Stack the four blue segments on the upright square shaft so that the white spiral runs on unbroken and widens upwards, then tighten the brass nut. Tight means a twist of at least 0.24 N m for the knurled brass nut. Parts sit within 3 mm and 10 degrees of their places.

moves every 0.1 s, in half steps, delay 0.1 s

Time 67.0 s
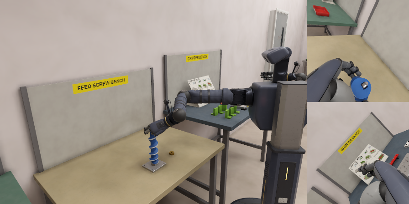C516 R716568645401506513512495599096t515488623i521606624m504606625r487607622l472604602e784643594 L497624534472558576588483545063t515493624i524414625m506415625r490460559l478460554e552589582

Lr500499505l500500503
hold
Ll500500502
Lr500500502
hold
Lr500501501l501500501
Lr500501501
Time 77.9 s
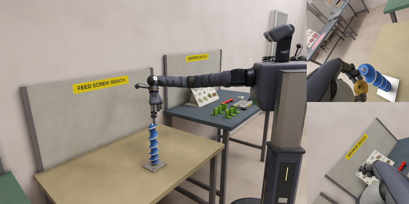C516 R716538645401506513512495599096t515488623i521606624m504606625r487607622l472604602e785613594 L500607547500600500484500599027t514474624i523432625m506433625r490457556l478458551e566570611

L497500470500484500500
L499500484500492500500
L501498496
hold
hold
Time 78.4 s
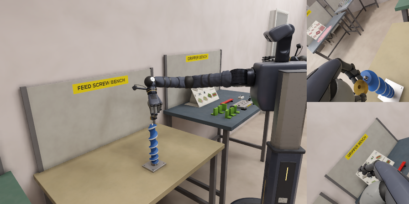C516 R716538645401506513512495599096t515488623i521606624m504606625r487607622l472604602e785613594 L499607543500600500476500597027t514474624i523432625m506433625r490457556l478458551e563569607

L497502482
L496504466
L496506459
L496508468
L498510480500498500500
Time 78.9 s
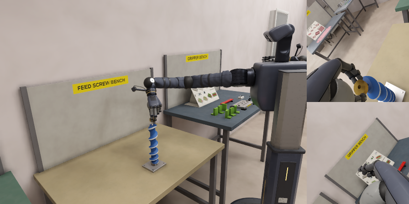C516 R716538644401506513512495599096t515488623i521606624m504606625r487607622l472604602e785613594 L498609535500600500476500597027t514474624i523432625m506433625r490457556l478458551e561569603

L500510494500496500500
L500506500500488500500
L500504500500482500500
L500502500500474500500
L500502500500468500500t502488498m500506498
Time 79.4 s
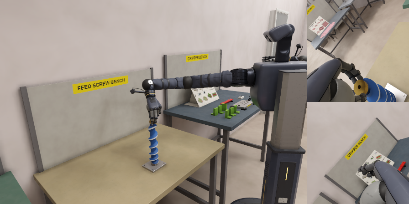C516 R716538645401506513512495599096t515488623i521606624m504606625r487607622l472604602e785613594 L498611535500600500464500593027t515474624i523432625m506433625r490457556l478458551e559568600

L500502500500466500500
L500502500500464500500
L500500500500464500500
L500502500502466499500
L500502500502470499500
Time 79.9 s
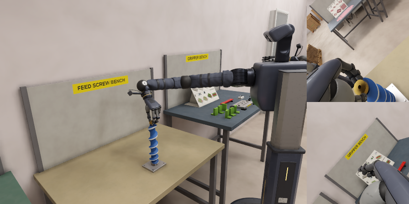C516 R716538645401506513512495599096t515488623i521606624m504606625r487607622l472604602e785613594 L498612535500600500436500577027t515474624i523432625m506433625r490457556l478458551e555565590

L500502500502474499500
L500504500500482500500
L501506502500490500500
hold
hold
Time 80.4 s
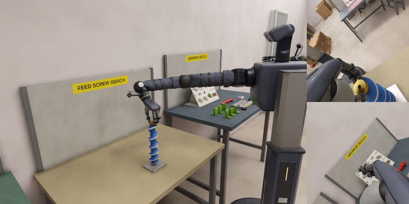C516 R716538645401506513512495599096t515488623i521606624m504606625r487607622l472604602e785613594 L498613535500600500425500567027t515474624i524432625m506433625r490457556l478458551e553564585

L500502500502542499500
L500502500502586499500e539530597
L501500502499604503500
L499500504498606501500
L499502503498606501500t499489497
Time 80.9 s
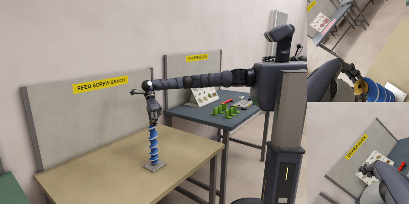C516 R717538645401505513512495599096t515488623i521606624m504606625r487607622l472604602e785613595 L498613535500600501483499599026t516474624i524432625m506433625r490457556l478458551e561569604

L498502501498602501500
L499500503498594501500
L499500503498586501500
L499502503498584501500
L499502503499584503500e494482494
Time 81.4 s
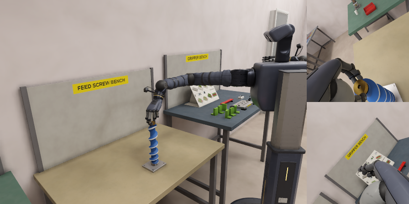C516 R717538644401505513512495599096t515488623i521606624m504606625r487607622l472604602e785613594 L498613535501600501563499578027t515474624i523432625m506432625r490457556l478458551e566563613

L501500502501584502500
L499502503500590500500
L499502503500596500500
L499500503501602502500
L499502503501604502500
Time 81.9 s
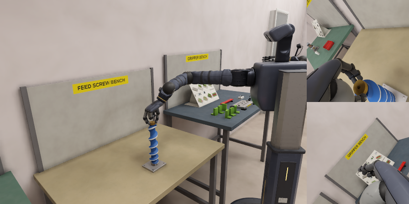C516 R717538644401505513512495599096t515488623i521606624m504606625r487607622l472604602e785613594 L498613535501600500600499506027t514474624i523433625m506433625r490457556l478458551e559561602

L499502503501606502500
L500500500500606500500
L500502500500604500500t502486497i500504499
L501502502502604499500
L501500502502604499500
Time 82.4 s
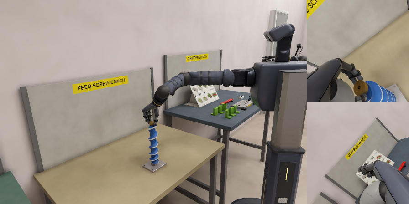C516 R717538644401505513512495599096t515488623i521606624m504606625r487607622l472604602e785613594 L498613535500600499561499421027t515475624i524434625m506434624r490457556l478458551e551559579

L501502502503604501500
L501502502503604501500
L501500502500604500500
L499500503500590500500
Re500502500 L501502502502572499500e506496437
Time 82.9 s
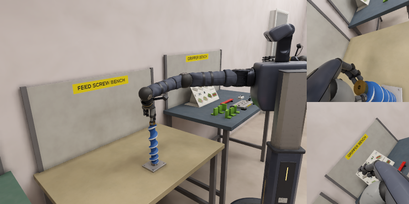C516 R716538644401506513512495599096t515488623i521606624m504606625r487607622l472604602e785613594 L498613535500600500474500403027t516475624i524433625m506434624r490457556l478458551e550558557

L501502502502560499500
Re500502500 L501500502500552500500e510498438
L501500502501532502500
hold
R501500502 L499500503500502500500
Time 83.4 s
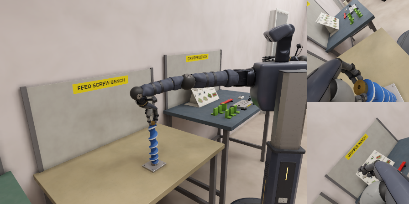C516 R716538644401506513512495599096t515488623i521606624m504606625r487607622l472604602e785613594 L498613535499600501441500420026t516475624i524433625m506433625r490457556l478458551e551557546

Lt499487497i499505499
L501500502
hold
hold
Lt499490498i499504500m500504499
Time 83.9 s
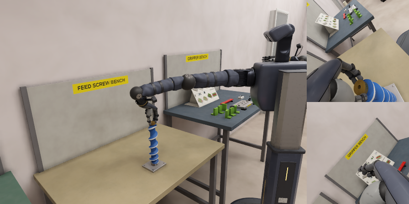C516 R716538644401506513512495599096t515488623i521606624m504606625r487607622l472604602e784612594 L498613535500600500441500419026t516475624i524433625m506434625r490457556l478458551e552558545

L501500502500496500500t500497500i500501500m500501500
L501500502500486500500t500501500i500499500m500499500
L501502502500474500500t500502500i500498500m500498500
L499502503500448500500t500503500i500496500m500496500
L500500500500424500500t501503500i500495500m500495500
L502500499498406501500t500503499m500495500r500502504l500501501
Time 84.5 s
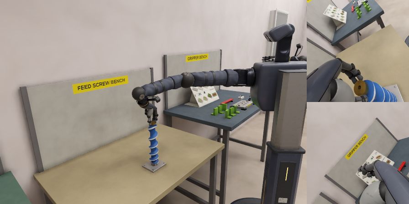C516 R716538645401506513512495599096t515488623i521606624m504606625r487607622l472604602e784613594 L498613535500600501466500406034t515479625i524430625m506430625r490457556l478458551e550555556

L502500499498398501500i500497500r500501503l500502505
L500500500500392500500r500502507l500501504
L499500498500392500500r500500504l500501503
L499500498500392500500t500499500r500500504l501500502
L502500499500392500500m500499500r500500502
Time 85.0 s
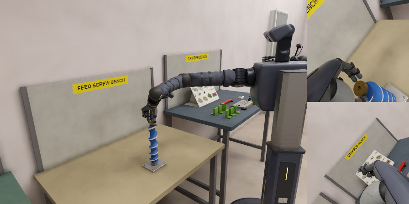C516 R716538645401506513512495599096t515488623i521606624m504606625r487607622l472604602e784612594 L498613535500600500557500418040t515481624i524426625m506426625r490459562l478460556e551563580

L503498501500392500500r500500502l501500502
L503500501498390501500r500500502l500500502
L500500500497390499500r500500502e544542587
L500500500499392498500r500501501l500500502
L500502500500394500500r500501501
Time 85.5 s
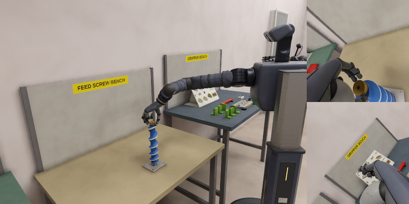C516 R716538645401506513512495599096t515488623i521606624m504606625r487607622l472604602e784612594 L498613535500600500600500505040t515480624i524426625m506425625r490459566l478460559e561573602

L500504500500394500500e537500560
L500502500497398499500e526468549
L500498500497406499500e513464529
L497498499497412499500
L497502499499412498500
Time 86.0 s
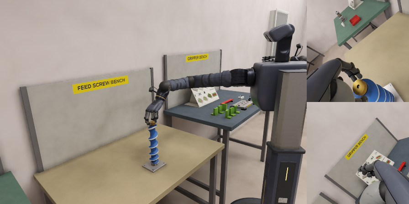C516 R717538645401506513512495599096t515488623i521606624m504606625r487607622l472604602e784612594 L498613535499600501557500582040t515480624i524426625m506425625r490460566l479460560e567570612

L499502498499410498500
L499502498499404498500
L499500498499396498500
L499500498501392497500
L501500497502390499500
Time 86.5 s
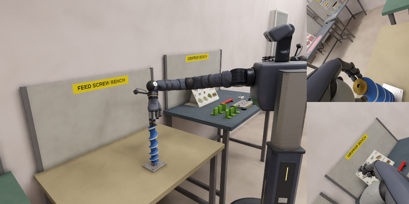C516 R716538645401506513512495599096t515488623i521606624m504606625r487607622l472604602e784612594 L498613535500600500473500596040t515480624i524426625m506425625r490460566l479460560e559570599

L501498496500408500500
L501496496500438500500
L499496498502468499500
L501498502
L501500502502498499500
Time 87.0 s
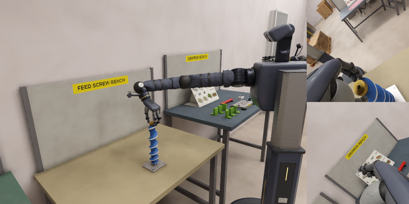C516 R716538644401506513512495599096t515488623i521606624m504606625r487607622l472604602e784613594 L498613534500600499423500564040t515480624i524426625m506425625r490460566l479460560e552564584

hold
Lt500492500i500509500m500508500
Lt500489500i500512500m500511500
Lt500490500m500511500
Lt500501500i499500500m500499500
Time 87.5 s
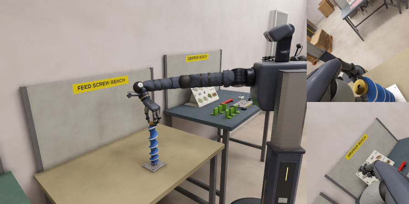C516 R716538645401506513512495599096t515488623i521606624m504606625r487607622l472604602e784612594 L498613534500600500423500564028t515475624i525433626m506432626r490460566l479460560e552564583

Lt500495498i499501498m500500498r500500498l500500499
Lt501489497i498504498m500503498r500500497l500500497
Lt501488497i499506498m500505498l501500497
Lt501488497i499508498m500507498r500500497
L502500499500526500500r500500497l501499498
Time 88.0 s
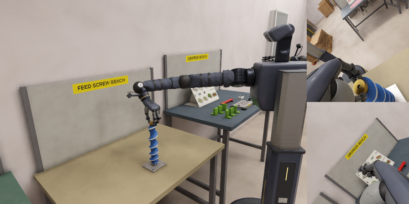C516 R716538645401506513512495599096t515488623i521606624m504606625r487607622l472604602e784612594 L498613535500600500423500564027t515473624i524432625m506431625r490460563l479460557e552564583

L500500500501570502500l500500498e531526587
L501500502501600502500i499507499r500500497l500500498
L501500504500608500500l500500498
L501500502497606499500r500499497l500499498
L498500501498604501500
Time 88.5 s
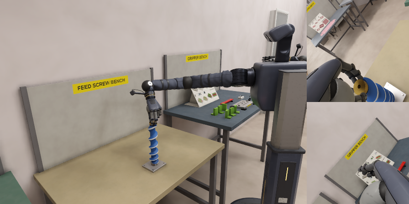C516 R716538645401506513512495599096t515488623i521606624m504606625r487607622l472604602e784612594 L498613535500600501485499599026t516474624i524433625m506432625r490460559l479460554e563570606

L500500500498598501500t500488497r500499498l500499498
L500500500498590501500
R500500500 L499500503498586501500r499499498l500499498
L500500500500586500500e496500495
L500500500500588500500e487518479
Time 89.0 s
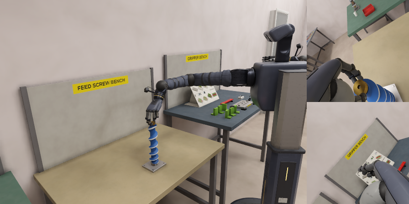C516 R716538645401505513512495599096t515488623i521606624m504606625r487607622l472604602e784613594 L498613535500600500564500577026t515474624i524433625m506432625r490458556l478458551e566566612

L500500500500594500500r500498499
L500500500500602500500
L500500500500608500500
L498500501500610500500
L498500501502610499500
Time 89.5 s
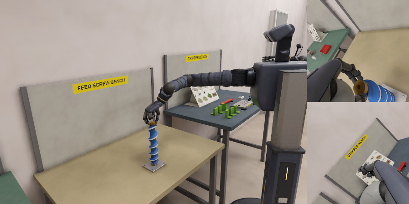C516 R717538645401505513512495599096t515488623i521606624m504606625r487607622l472604602e785613594 L498613535501600499600499497026t515474624i524433625m506432625r490457555l478458551e558564598

L498500501502610499500
L500500500502610499500
L500500500502610499500
L498500501502610499500
L498500501500610500500
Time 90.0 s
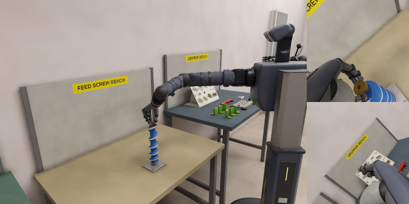C516 R717538645401505513512495599096t515488623i521606624m504606625r487607622l472604602e785613594 L498613535500600499552499414027t516475624i524434625m506433625r490457555l478458551e550559573

L501500502500610500500
L501500502500608500500
L500500500500588500500t498486497i499506498m500504499
L500500500500548500500
hold
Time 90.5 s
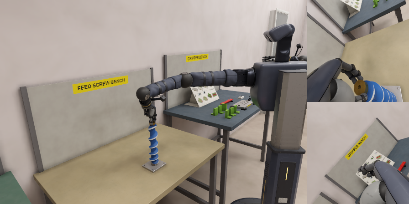C516 R716538644401506512512495599096t515488623i521606624m504606625r487607622l472604602e785613594 L498613534499600500466500406026t516474624i524433625m506433625r490457555l478458551e550557555

hold
hold
Lt500493498i499503499m500503499
L499500503499496498500t500499500i500501500m500501500
L499500503499488498500t500501500i500499500m500499500
